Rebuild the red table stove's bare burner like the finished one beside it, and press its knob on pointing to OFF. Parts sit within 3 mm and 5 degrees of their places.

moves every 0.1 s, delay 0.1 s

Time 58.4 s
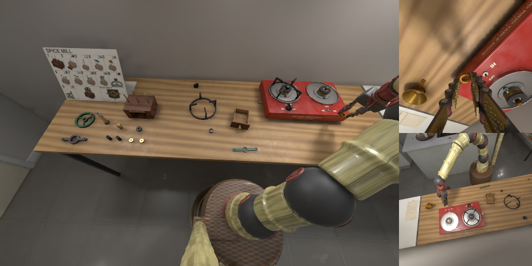C562 R690647363522594527436493576023e597546283

R496485551501494499500
R496486551501494499500
R495486551501494500500
R496488549501494500500
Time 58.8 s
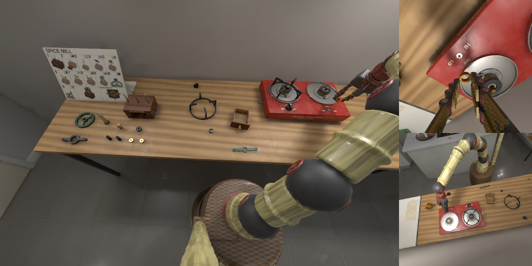C562 R689641387519594529428494570023e602555297

R496491546501495500500
R497497537501496499500
R497503526501497499500
R498504513
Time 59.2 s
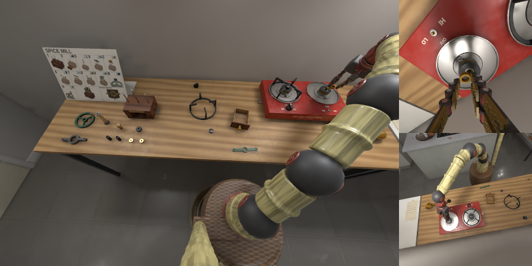C562 R687639404517594530424494565023e605564307

R498501504
R498498499501500500500
hold
R499498499
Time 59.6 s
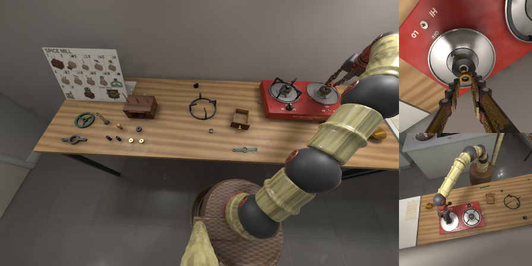C562 R687640407517594531423493564023e605564308

R499500499
R499503497501500500500
R499505496
R499505496
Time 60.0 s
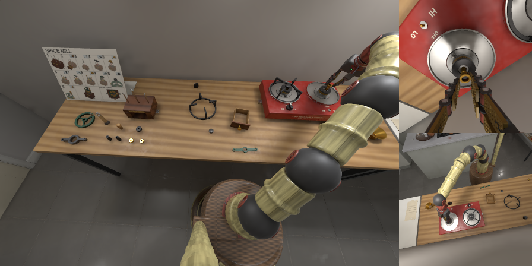C562 R687642406517593531424492564023e605564307

R498505498
R498506499
R499506499
R499505498
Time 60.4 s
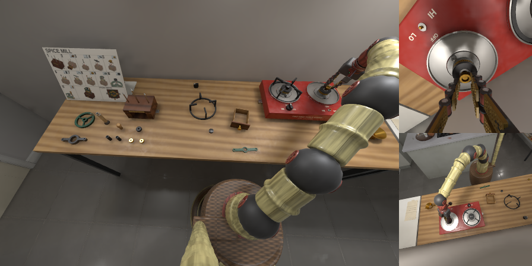C562 R687645406517593531423492564023e605564307

R499503498
hold
hold
R499499499500500500512
hold
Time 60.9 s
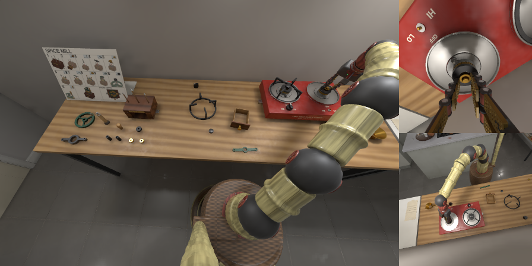C562 R687647406517593531423492564023e605565307

hold
hold
hold
hold
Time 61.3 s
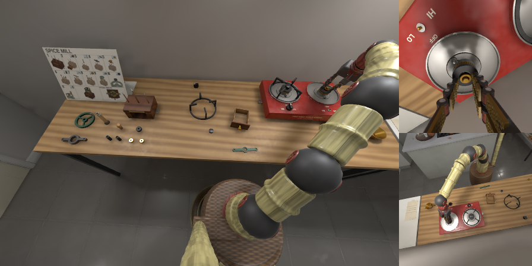C562 R687647406517593531423492564035e605565308

R498496499
R498486499
R496473498500500500511
R485462494500499500500
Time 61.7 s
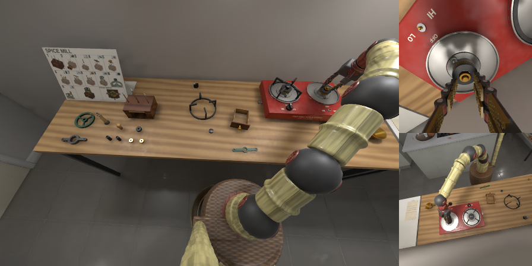C562 R687642406517594531424492564035e604564306

R472461489501498499500
R457469484501497499500
R449480481500496500500
R446491479499496500500
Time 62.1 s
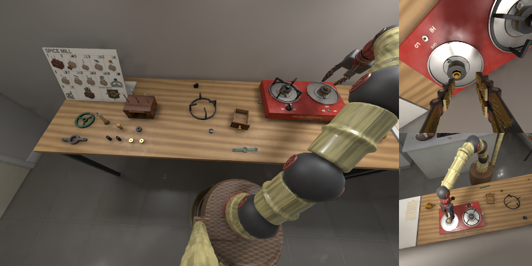C562 R674631401517593533421492561046e597553301

R446497480499496500500
R445501480500495500500
R445502480500495500500
R445503479500494500500
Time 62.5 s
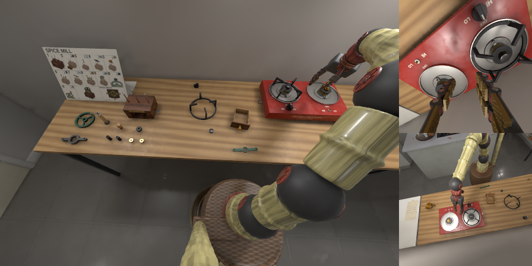C562 R653630393516593534418493556046e582541290

R445503479500494501500
R445504479500494501500
R445504479499494500500
R444503480499493500500
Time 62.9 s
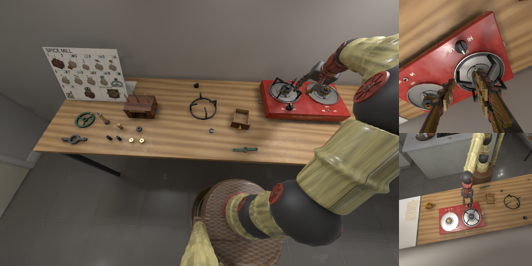C562 R628633384513592536413494548046e567532275

R445504480500493501500
R445504480500492501500
R445504479500492500500
R445503480500491500500
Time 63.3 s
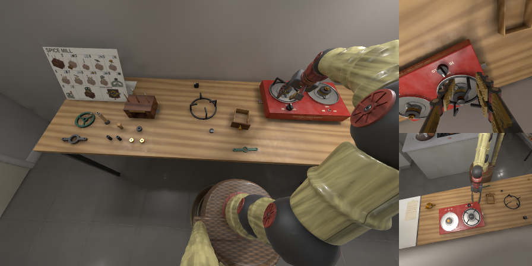C562 R608635377510592537409494540046e560529267

R446503480500491501500
R446504480500490501500
R446504480500490501500
R445504479499489501500
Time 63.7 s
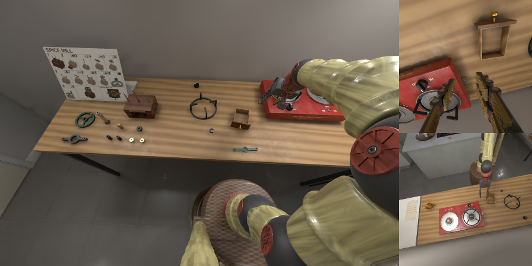C562 R586637369506592539404494528046e552527255

R445503480499488501500
R446504480500488501500
R446504480500487501500
R446505480500487501500
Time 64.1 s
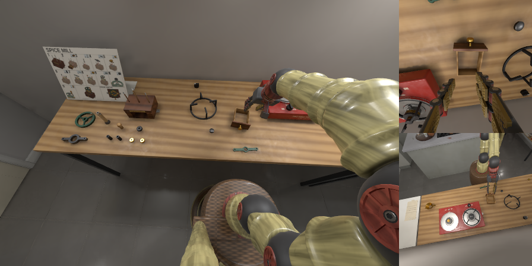C562 R563639361500592539401495512046e549527244

R446505480499486501500
R446508480499485502500
R447512481499485502500
R449518482500486501500
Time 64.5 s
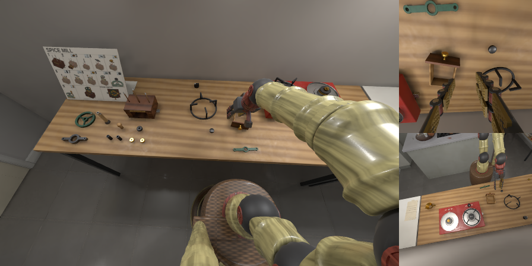C562 R541643353492592537400495492046e549528236

R453524482500486501500
R462531485500488502500
R472536489500491502500
R484533494500495501500
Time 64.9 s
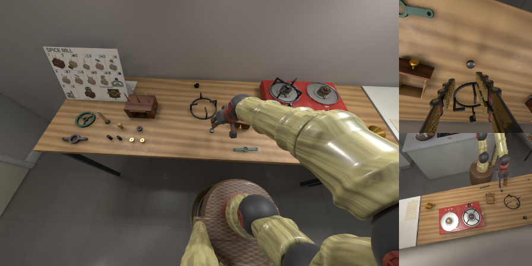C562 R522656346485592536404495474046e550529240

R493525497
R499512499
hold
hold
